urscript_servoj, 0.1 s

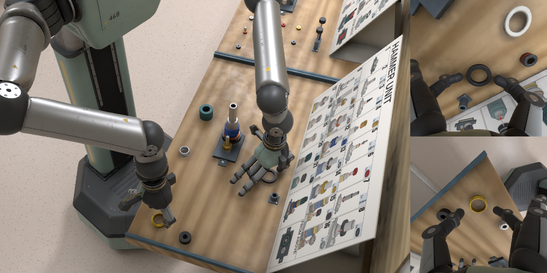R joints 104 46 -126 106 -63 3 -23, 498 -282 841, -1 0 -100, -99 17 1, 54, tips 0 -37 145, 23 98 133, 0 35 147, -23 103 129. L joints 90 -1 -118 55 -67 15 39, 626 24 810, 0 0 -100, 34 94 0, 55, tips 0 37 134, 23 -103 129, 0 -35 135, -23 -103 129. Torso joints 718. Camera 1014 -663 1945, -42 46 -78, 74 67 0
servoj([1.8223, 0.8059, -2.1960, 1.8483, -1.1012, 0.0553, -0.4047]) # right
rq_move(145) # right
set_thumb([0.000, -0.037, 0.145]) # right
set_index([0.023, 0.098, 0.133]) # right
set_middle([0.000, 0.035, 0.147]) # right
set_ring([-0.023, 0.103, 0.129]) # right
servoj([1.5699, -0.0131, -2.0539, 0.9535, -1.1624, 0.2642, 0.6746]) # left
rq_move(145) # left
set_thumb([0.000, 0.037, 0.134]) # left
set_index([0.023, -0.103, 0.129]) # left
set_middle([0.000, -0.035, 0.135]) # left
set_ring([-0.023, -0.103, 0.129]) # left
set_torso([0.718])

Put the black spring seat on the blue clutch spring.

set_index([0.023, 0.102, 0.129]) # right
set_ring([-0.023, 0.103, 0.130]) # right
servoj([1.5645, -0.0131, -2.0556, 0.9502, -1.1575, 0.2614, 0.6726]) # left
rq_move(144) # left
set_index([0.023, -0.102, 0.130]) # left
set_middle([0.000, -0.036, 0.135]) # left
set_ring([-0.023, -0.102, 0.130]) # left
